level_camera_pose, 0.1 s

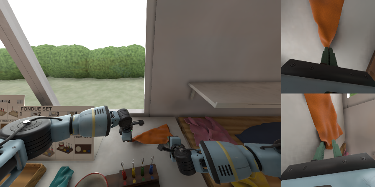R 181 542 373, 1 58 82, -1 -82 58, 25. L -64 534 380, 10 99 14, 1 14 -99, 2. Base. Head 0 29. Camera 576, 0 48 88, 100 0 0
R545636343501558582499418558025 L484633345510599514501514401002 B500500500 E500500

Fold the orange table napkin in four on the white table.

R546636343 L484633345510599514501514401000 E501500
